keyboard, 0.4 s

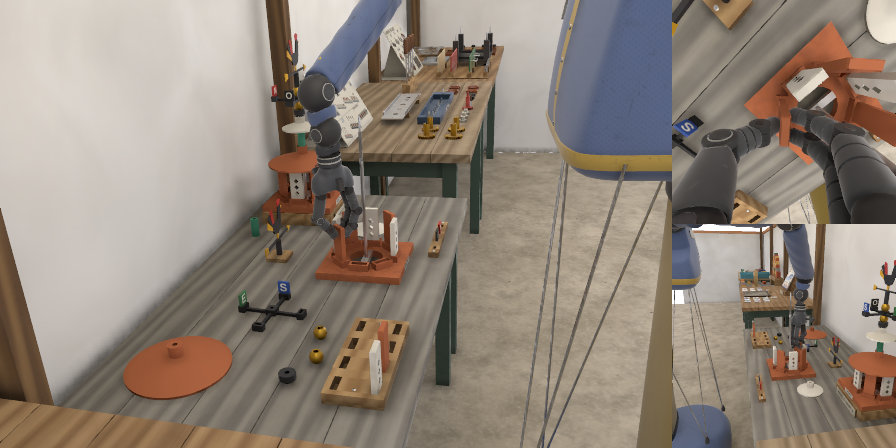R -36 664 1584, 5 100 4, 87 -6 49, 6, tips 0 -14 176, 15 14 177, -15 15 177. Base. Camera 784, -2 38 93, 100 6 0

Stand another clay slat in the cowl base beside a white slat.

> r4 z7 thumb 0 -16 5 index 0 15 4 middle 0 14 3
